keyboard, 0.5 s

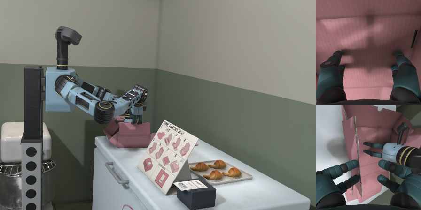R -109 462 2006, -12 89 44, -25 -45 86, 36, tips 19 -26 110, 19 27 111, -19 27 111, -19 -27 111. L -150 598 2120, 0 100 0, -22 0 98, 112, tips 19 66 131, 19 -66 131, -19 -66 131, -19 66 131. Base. Camera 612, 1 17 99, 100 -6 0

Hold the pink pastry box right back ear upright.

R> d77 f5 w33 i12 q4 l8 thumb -1 -1 1 L> middle 0 -1 1 ring 0 1 0
